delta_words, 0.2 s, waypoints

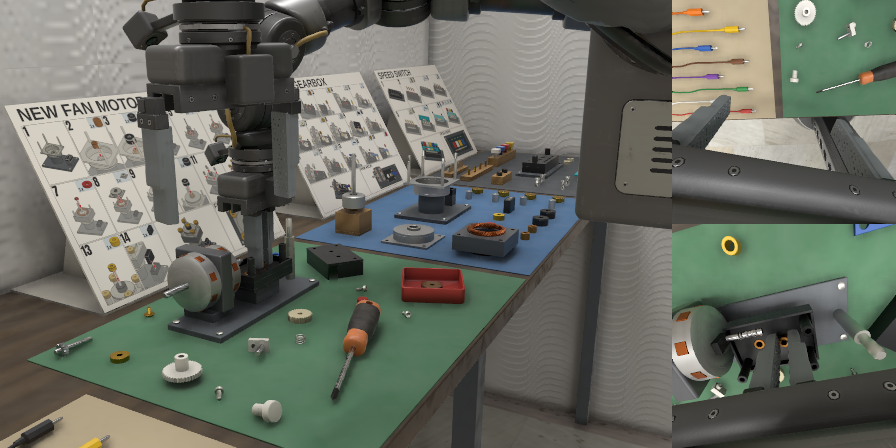R -105 285 874, 0 100 0, 49 0 87, 10. L -89 125 551, 1 100 0, 71 -1 71, 110. Base. Camera 345, 0 26 96, 100 1 0

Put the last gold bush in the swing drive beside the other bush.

R right 1 down 2 tipaway 0 close 10 L right 0 B500500500
